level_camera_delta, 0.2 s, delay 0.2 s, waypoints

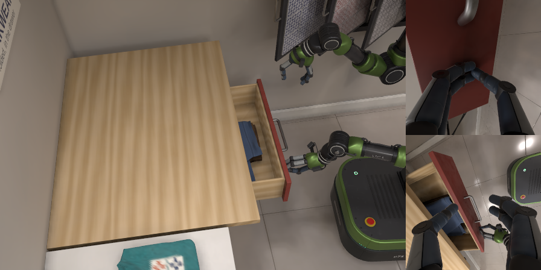R 299 1195 1198, -13 99 2, 98 14 -14, 56, tips 0 -37 146, 12 36 147, -12 36 147. L 256 1407 910, -91 42 1, 42 91 0, 0, tips 0 5 144, 12 -5 146, -12 -3 144. Base. Camera 1453, -4 79 61, 100 5 0

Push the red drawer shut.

R500500500500500500499t500500500i500500500m500500500 L453500495499501499500t500499500i500500500m500498502 B500501500
